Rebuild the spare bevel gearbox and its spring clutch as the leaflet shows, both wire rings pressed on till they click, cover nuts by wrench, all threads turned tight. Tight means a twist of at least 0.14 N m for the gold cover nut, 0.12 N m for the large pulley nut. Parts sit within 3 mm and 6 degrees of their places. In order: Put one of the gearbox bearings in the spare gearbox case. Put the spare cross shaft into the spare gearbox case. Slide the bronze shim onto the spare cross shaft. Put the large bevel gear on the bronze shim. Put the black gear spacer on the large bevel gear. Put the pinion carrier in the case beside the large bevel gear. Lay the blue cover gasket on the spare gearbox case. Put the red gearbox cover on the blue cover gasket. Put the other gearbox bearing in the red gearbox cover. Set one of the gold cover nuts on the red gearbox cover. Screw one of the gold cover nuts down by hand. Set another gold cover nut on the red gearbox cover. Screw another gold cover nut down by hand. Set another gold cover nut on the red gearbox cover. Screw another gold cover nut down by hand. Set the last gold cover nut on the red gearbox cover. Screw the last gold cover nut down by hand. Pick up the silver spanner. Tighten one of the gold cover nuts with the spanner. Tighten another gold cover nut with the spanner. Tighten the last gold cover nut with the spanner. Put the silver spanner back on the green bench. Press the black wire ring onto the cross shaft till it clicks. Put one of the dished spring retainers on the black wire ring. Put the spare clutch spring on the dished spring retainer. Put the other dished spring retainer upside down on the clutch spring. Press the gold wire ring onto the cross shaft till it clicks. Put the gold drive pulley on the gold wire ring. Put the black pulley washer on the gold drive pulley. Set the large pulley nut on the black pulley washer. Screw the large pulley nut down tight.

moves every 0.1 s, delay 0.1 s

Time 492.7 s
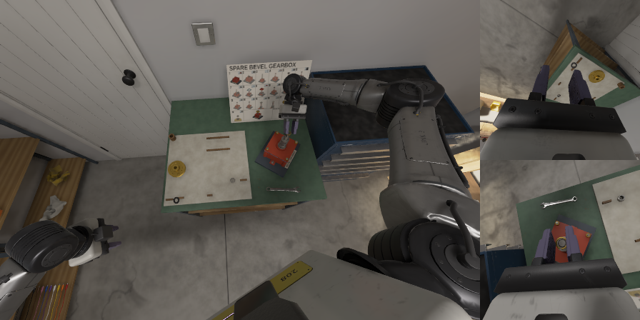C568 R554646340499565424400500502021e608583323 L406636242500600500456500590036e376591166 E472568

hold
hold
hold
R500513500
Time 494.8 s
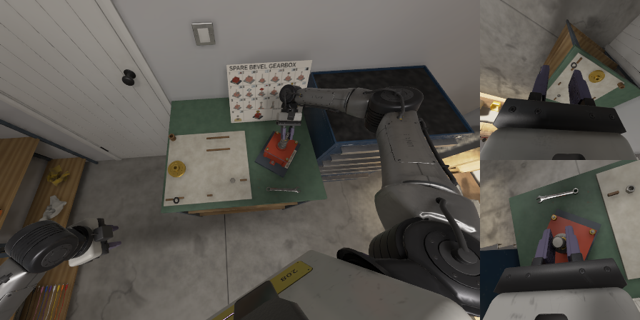C568 R554657340499565424400501502021e604588323 L406636242500600500456500590036e376591166 E472568

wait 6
R500500500
hold
hold
R500487500
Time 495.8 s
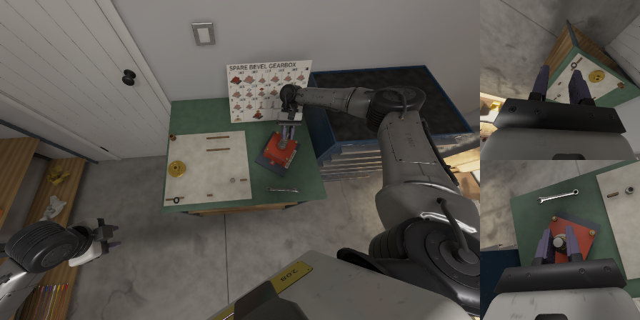C568 R554657340499565424400501502021e605588323 L406636242500600500456500590036e376591166 E472568

R500475500
R501471501
R500476500e506487500
R500485500
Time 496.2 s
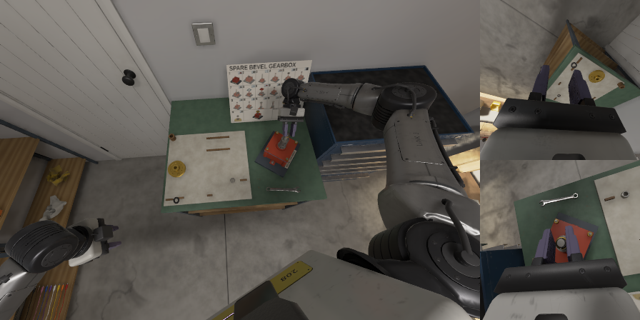C568 R554648340499566424400501502021e608583323 L406636242500600500456500590036e376591166 E472568

hold
R500499500
hold
hold
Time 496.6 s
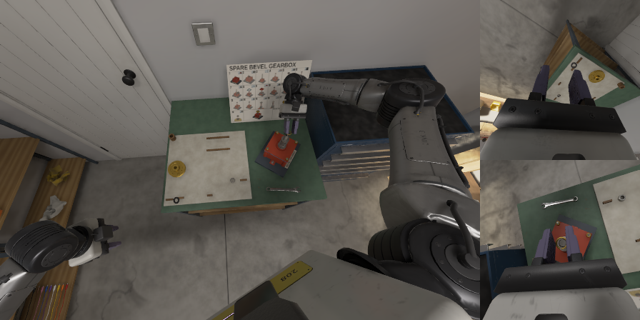C568 R554645340499565424400501502021e608582323 L406636242500600500456500590036e376591166 E472568

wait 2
R499503500
R499506500501500500500
R499507499
R500507500
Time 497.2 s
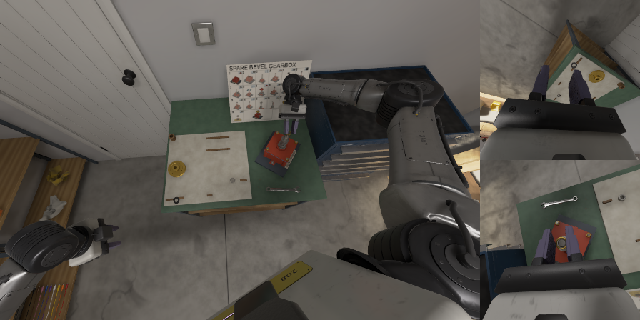C568 R554646340499566425400501502021e608583323 L406636242500600500456500590036e376591166 E472568

R500504500
R500502500
hold
hold
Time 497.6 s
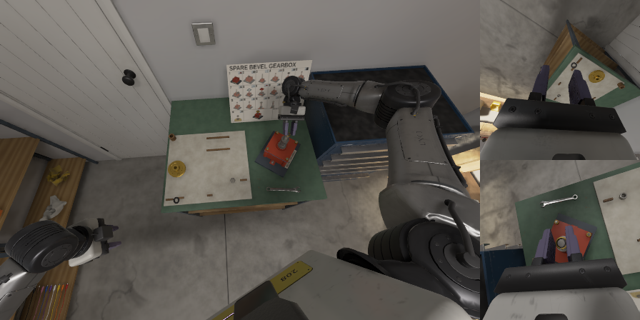C568 R554648340499566425400501502021e608583323 L406636242500600500456500590036e376591166 E472568

R500512500
R500524500
R500525499
R500518500
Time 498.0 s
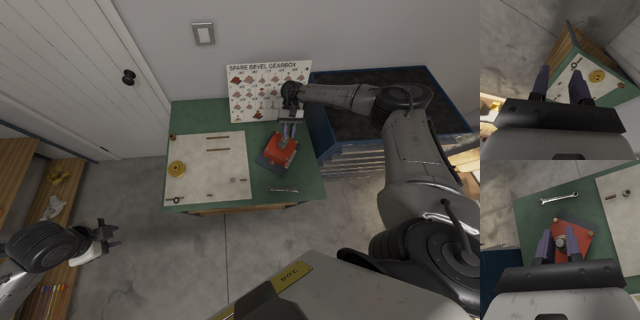C568 R554655340499566425400501502021e605587323 L406636242500600500456500590036e376591166 E472568

R500513500
R500511500
R500510500
R500513498
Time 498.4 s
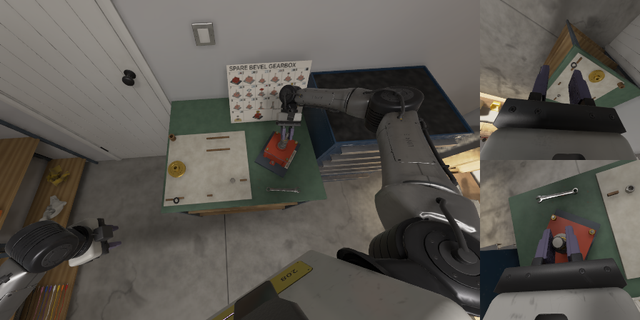C568 R554658341499565424400500502021e604589323 L406636242500600500456500590036e376591166 E472568

R500514497501500499500
hold
hold
R500511496
R501508496
